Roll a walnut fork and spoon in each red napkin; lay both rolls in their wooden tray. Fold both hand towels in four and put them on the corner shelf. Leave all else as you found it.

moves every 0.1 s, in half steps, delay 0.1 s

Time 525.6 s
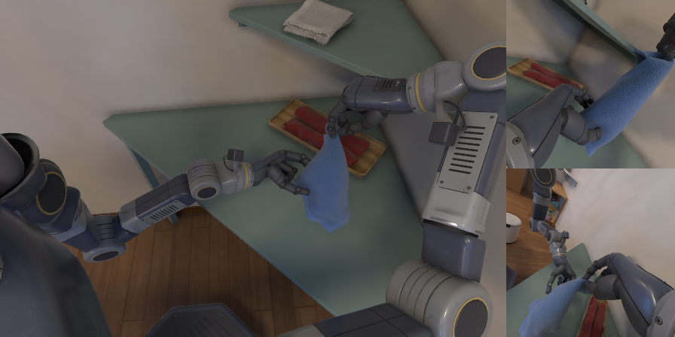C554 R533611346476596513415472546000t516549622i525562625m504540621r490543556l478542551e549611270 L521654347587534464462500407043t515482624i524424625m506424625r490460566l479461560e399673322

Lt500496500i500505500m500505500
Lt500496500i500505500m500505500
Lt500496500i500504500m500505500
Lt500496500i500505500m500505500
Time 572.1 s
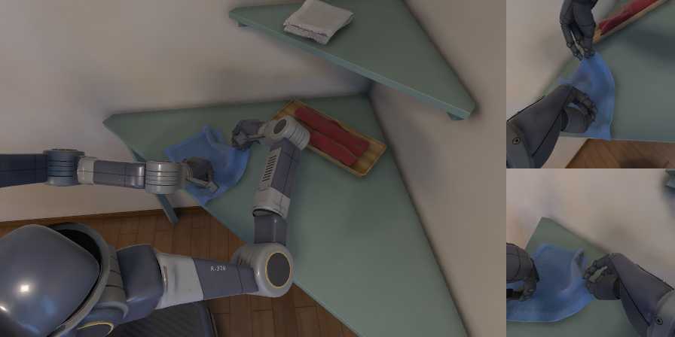C554 R479677393462592504466482592000t515550622i525563625m504540621r490543556l478542551e493645294 L453690369500600502470502405000t517449620i524443625m506447623r490458556l478458551e370655362

Lt499508504i500503500m501501502r500502510l501503509
Lt499507504i500503501
Lm500503501
L500500502500504500500t500508501i500497500m500495500
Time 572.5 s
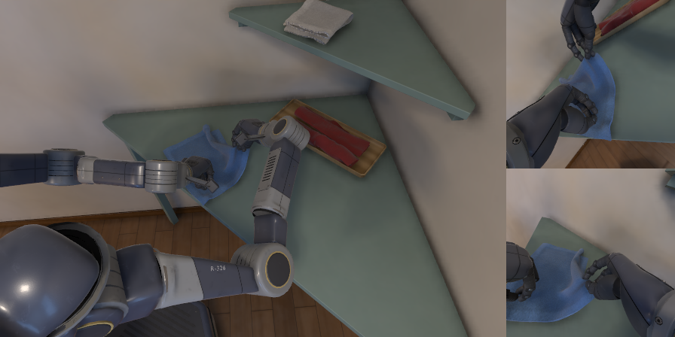C554 R479677393462592504466482592000t515550622i525563625m504540621r490543556l478542551e493645294 L453690369500600502470502405000t515457624i524445625m506446625r490459564l479461558e370655362

L507502505502512498500
L511504508505518497500
L507506507504520499500
L504506503502516498500
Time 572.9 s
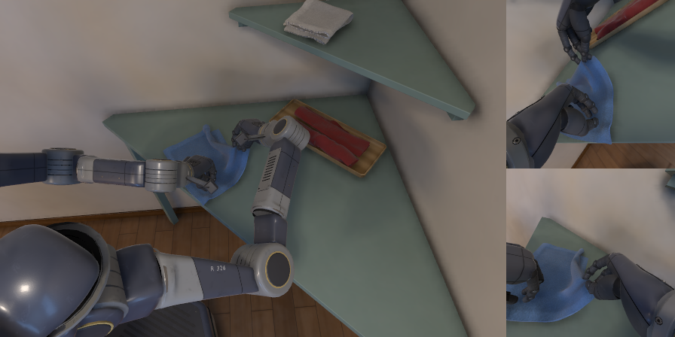C554 R479677393462592504466482592000t515550622i525563625m504540621r490543556l478542551e493645294 L455690370502600504463504407007t515464625i524442625m506442625r490459566l479461560e369655363

L500508500
R496498497 L498510500
R491498493 L498512500500502500500
R488500488 L494508497
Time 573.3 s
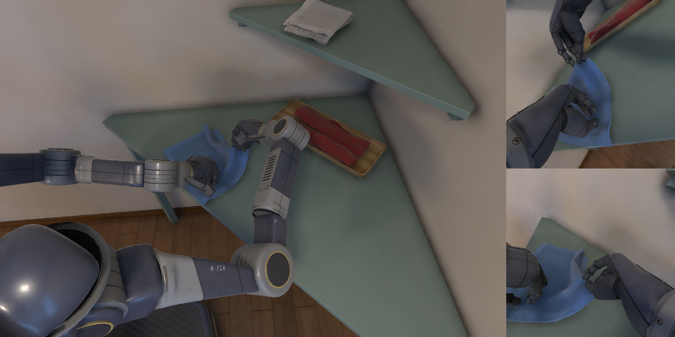C554 R479677393462592504466482592000t515550622i525563625m504540621r490543556l478542551e493646293 L456692371502600504456505410008t515465625i524442625m506442625r490459566l479461560e367656363

R488500486 L489504490
R488500488 L486502486t499500500
R488500488 L484500483t499501500
R488502488 L484500483
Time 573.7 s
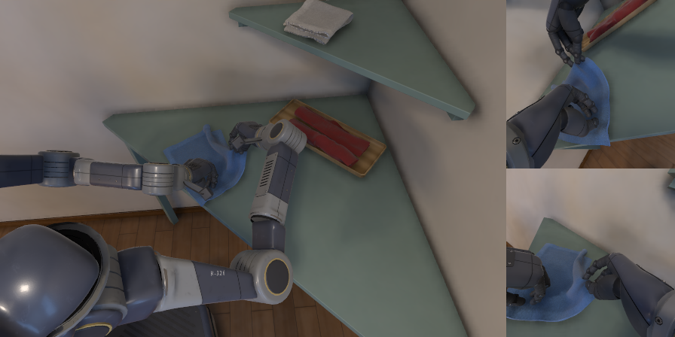C554 R476677391462592504466482592000t515550622i525563625m504540621r490543556l478542551e493647291 L454693370502600505456505411007t516463624i524442625m506441625r490459566l479461560e365657362

R488502488 L484500483t499502500
R488500488 L484500483
R488500488 L484500485
R488500488 L484500485t500502501e494502501
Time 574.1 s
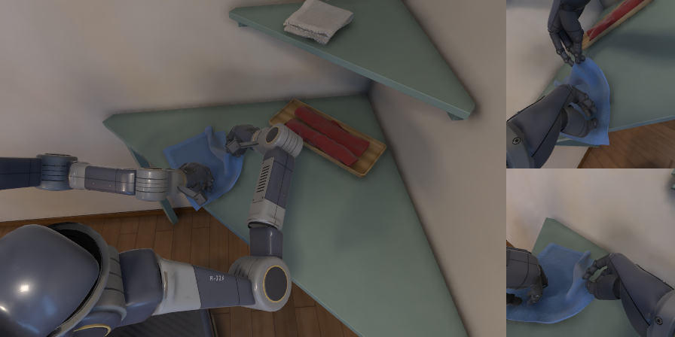C554 R474678388462592504466482592000t515550622i525563625m504540621r490543556l478542551e492649288 L451693366502600505456505411008t515464624i524442625m506441625r490459566l479461560e363659361

R488500488 L486500484t500502501
R490500488 L488496486504500499500
L488488488509504495500t500502501
L489478490513506492500
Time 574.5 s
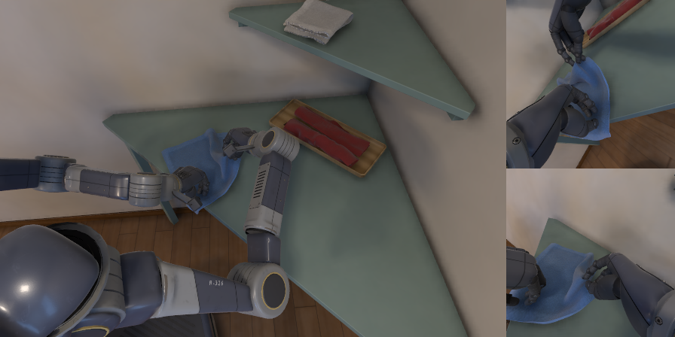C554 R472678386462592504466482592000t515550622i525563625m504540621r490543556l478542551e491651286 L449693363503600506456506411009t514465625i524442625m506441625r490459566l479461560e362660361

L491474493513506492500t501499500
L493478493511506494500
hold
hold
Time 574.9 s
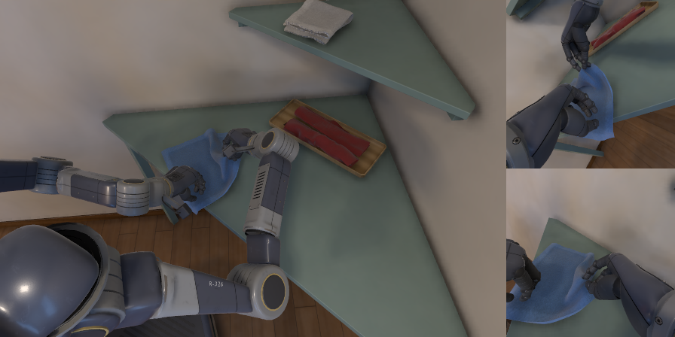C554 R472678386462592504466482592000t515550622i525563625m504540621r490543556l478542551e491651286 L447689362508599514452517414009t515465625i524442625m506441625r490459566l479461560e359661360

hold
hold
hold
hold
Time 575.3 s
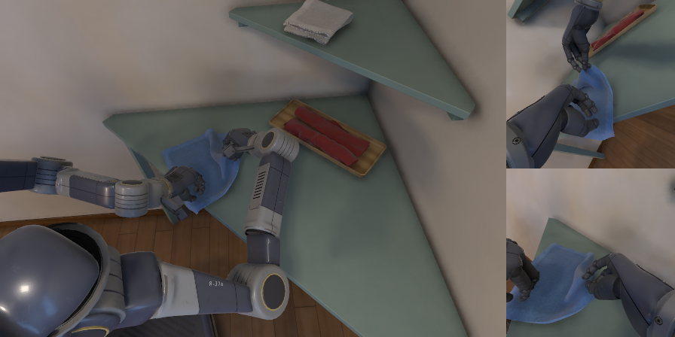C554 R472678386462592504466482592000t515550622i525563625m504540621r490543556l478542551e491651286 L447688361509598515452517414009t515465625i524442625m506441625r490459566l479461560e359661360

hold
L485500492511502494500t500501499i500499500m500499500
L472500483522506487500t500509499i500490500m500491500
L469500481525508484500t500518500i500482500m500482500e451514490
L471500481525508484500t500525500i500477500m500480500
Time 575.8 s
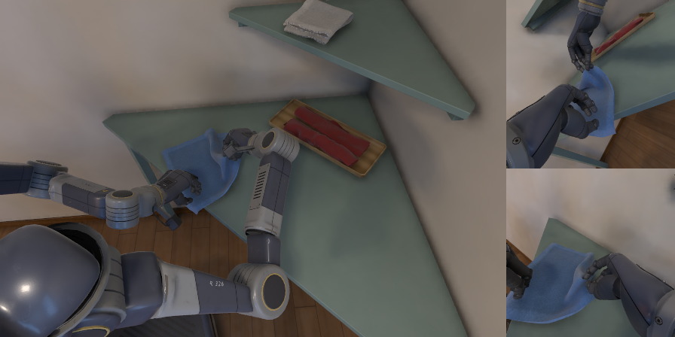C554 R472678386462592504466482592000t515550622i525563625m504540621r490543556l478542551e491651286 L444688360515596525451529418017t515469624i524437625m506437625r490459566l479461560e354663358

L473500482525508484500t500521500i500480500m500479500
L474500484523508483500i500487500
R498498500 L478502484523508483500t500506500i500494500
L480502487525508484500
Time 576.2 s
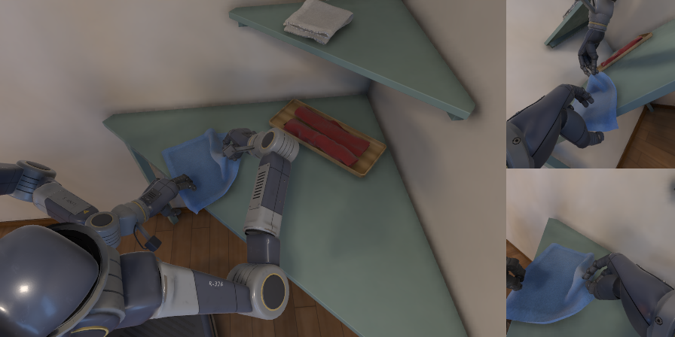C554 R472678386462592504466482592000t515550622i525563625m504540621r490543556l478542551e491651286 L439688357529587540451550428064t515492624i524414625m506414625r490459566l479461560e345664358

L481504489525508486500
L485504490523508485500
L489506492521508483500
L491508494519508483500
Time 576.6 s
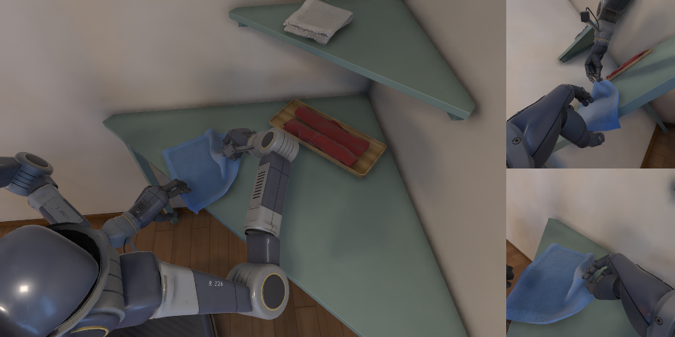C554 R472678386462592504466482592000t515550622i525563625m504540621r490543556l478542551e491651286 L437688355540576551454565440066t515494624i524413625m507413625r490459566l479461560e342661362

L493512495519510483500
L493518495519510483500
L492520497519508483500
L494522497519508483500
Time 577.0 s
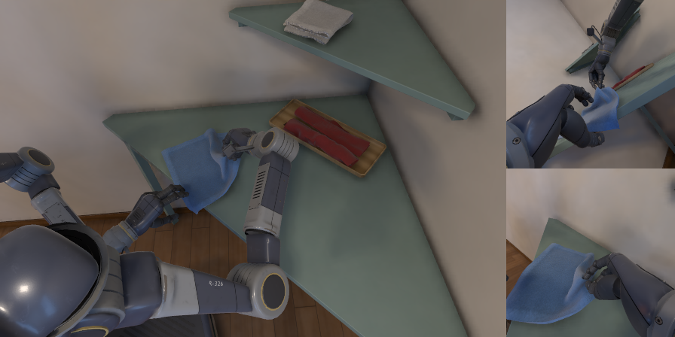C554 R472678386462592504466482592000t515550622i525563625m504540621r490543556l478542551e491651286 L436691354554561558460579454066t515494624i524413625m507413625r490459566l479461560e343659364

L495522495517510482500
L494520497517510482500
L494514497519510483500
L496510499517510484500
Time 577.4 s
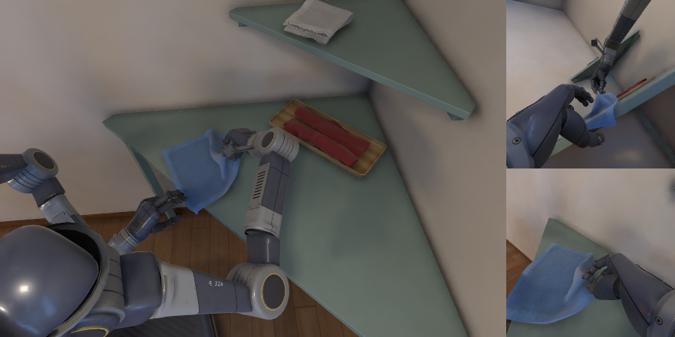C554 R472678386462592504466482592000t515550622i525563625m504540621r490543556l478542551e491651286 L435695354567542562470591471066t515494624i524413625m506413625r490459566l479461560e345660364

L500506502510506489500
L503502505
L509500507
L514500512
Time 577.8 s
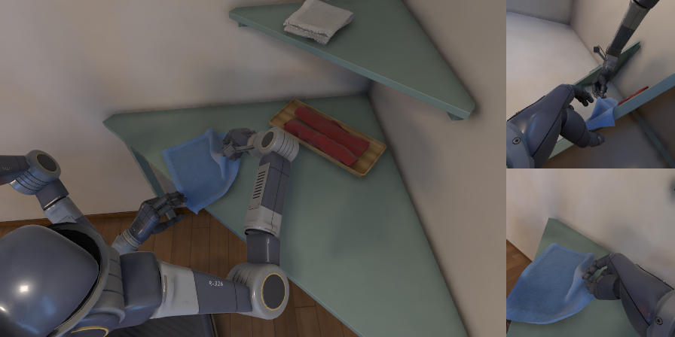C554 R472678386462592504466482592000t515550622i525563625m504540621r490543556l478542551e491651286 L435696354571534561475594478066t515494624i524413625m506413625r490459566l479461560e347661363

L518500517
L519500519
L523500520
L523498520
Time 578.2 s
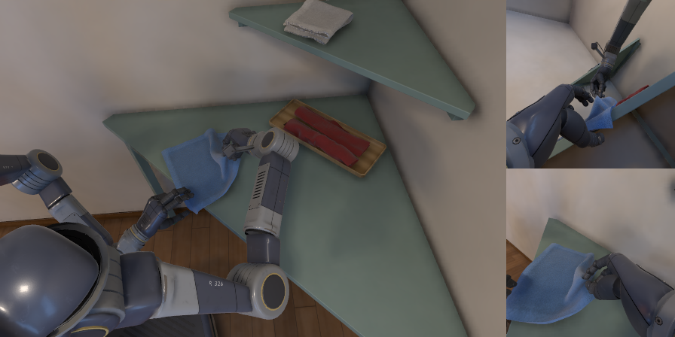C554 R472678386462592504466482592000t515550622i525563625m504540621r490543556l478542551e491651286 L440696358571534561474594477066t515494624i524413625m506413625r490459566l479461560e348660363

L512498512
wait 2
L498498498
Lt500494500i500505500m500505500
hold
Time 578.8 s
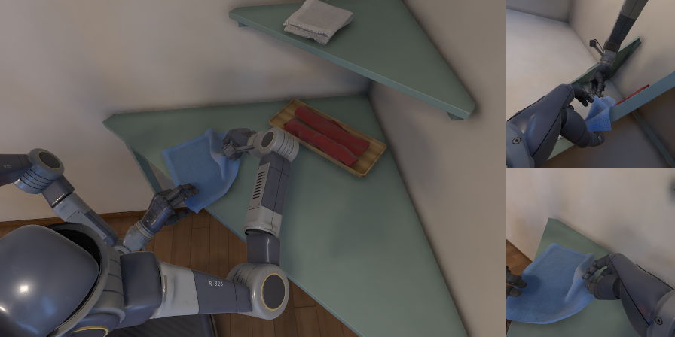C554 R472678386462592504466482592000t515550622i525563625m504540621r490543556l478542551e491651286 L443696361571534561474594477066t515494624i524413625m506413625r490459566l479461560e349660363

L498496498i500505500m500505500
Lt500496500i500505500m500505500
L498496500t500496500i500505500m500505500
L498496500i500505500m500505500
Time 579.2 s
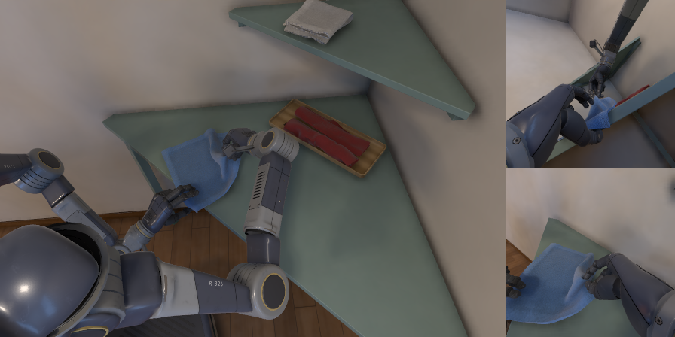C554 R472678386462592504466482592000t515550622i525563625m504540621r490543556l478542551e491651286 L443696360571534561474594477056t515488625i524418625m506418625r490459566l479461560e349660363

L498496498t500496500i500505500m500505500
L496496497502500500500t500496500i500505500m500505500
Lt500496500i500505500m500505500
L498496500t500496500i500505500m500505500
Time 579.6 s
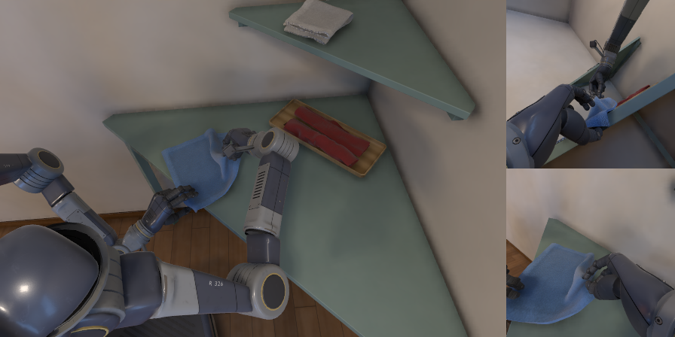C554 R472678386462592504466482592000t515550622i525563625m504540621r490543556l478542551e491651286 L443695360571534562474594478044t515483625i524425625m506425625r490459566l479461560e349660364

Lt500496500i500505500m500505500
L498496498t500496500i500505500m500505500
Lt500495500i500505500m500505500
Lt500495500i500505500m500505500
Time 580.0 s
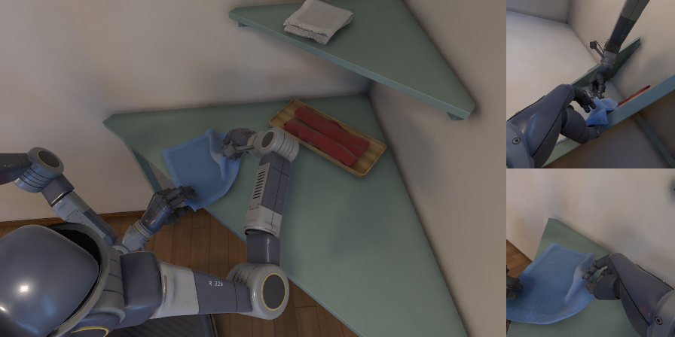C554 R472678386462592504466482592000t515550622i525563625m504540621r490543556l478542551e491651286 L443695360571534562474594478034t515479625i524430625m506430625r490459566l479461560e349660364

L498498500t500495500i500505500m500505500
Lt500495500i500505500m500505500
Lt500495500i500506500m500505500
Lt499495500i500506500m500505500
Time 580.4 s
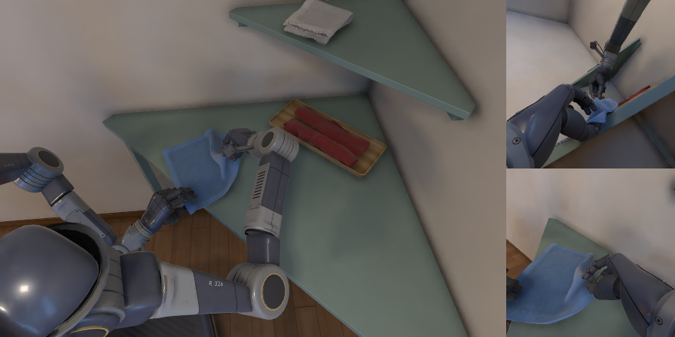C554 R472678386462592504466482592000t515550622i525563625m504540621r490543556l478542551e491651286 L443694360571534562474594478023t515474625i524436626m506436625r490459566l479461560e349660364

Lt499495500i500506500m500505500
Lt500495500i500506500m500505500
Lt500494500i500506500m500505500
Lt500494500i500506500m500505500
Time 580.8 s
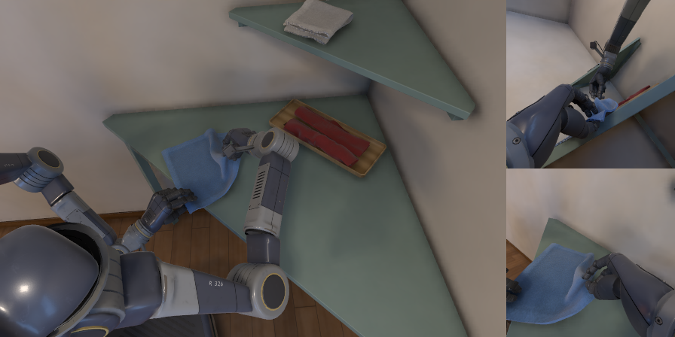C554 R472678386462592504466482592000t515550622i525563625m504540621r490543556l478542551e491651286 L443694360571534562474594478009t515467625i524444626m506443625r490459566l479461560e349660364

Lt500494500i500506499m500505500
Lt500494500i500506499m500506500
Lt500493499m500506499
Li498504499m500504498
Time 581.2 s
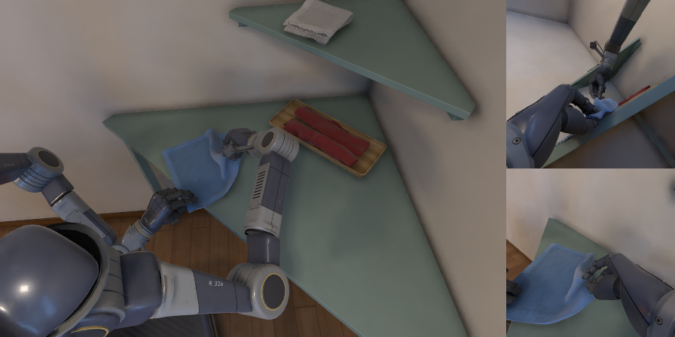C554 R472678386462592504466482592000t515550622i525563625m504540621r490543556l478542551e491651286 L443694360571534562474594478001t515464625i525449626m507447626r490459566l479461560e349660364

Lt501483495i497507498m499508496r500500498l500499498
Lt502476491i496510496m498511494r500500497l501500497
Lt502473490i496512495m498513493
Lr500500497l501500497
Lr500500497
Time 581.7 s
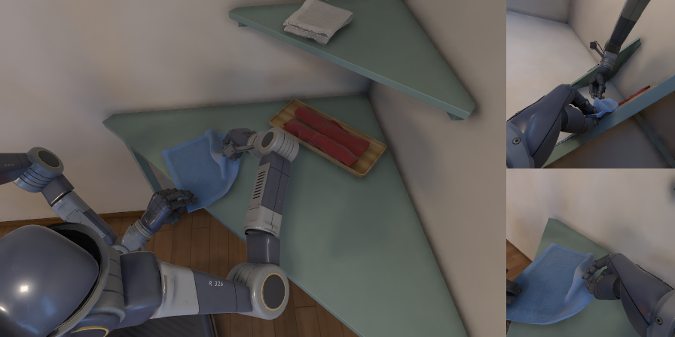C554 R472678386462592504466482592000t515550622i525563625m504540621r490543556l478542551e491651286 L443694360571534562474594478000t515462626i524451625m505449626r490459563l479461557e349660364

R498496500 L498492500498500500500t502475490l500500497
R499492504497500495500 L496478499492500497500r500500497l500500498
R501488506495500493500 L496466499488502496500l500500498
R499486506495500493500 L496464497488502496500r500499497l500499498
